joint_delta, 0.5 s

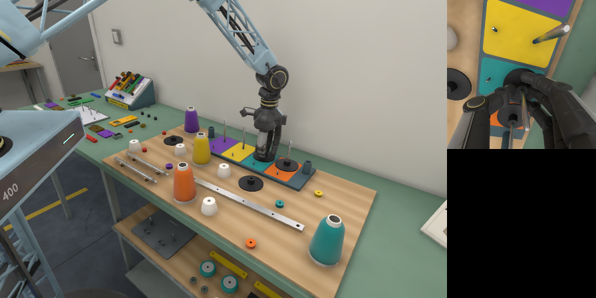R joints -40 54 -14 85 19 40 -44, 719 407 54, 2 4 -100, 47 88 5, 21, tips 0 -22 176, 30 7 177, 0 22 179, -30 7 177. Torso joints 592. Base. Camera 531 -416 526, 3 87 -49, 100 -3 2

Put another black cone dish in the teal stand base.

R500501501502501495500514t500490500i500511501m500507500r500511501 B500500500
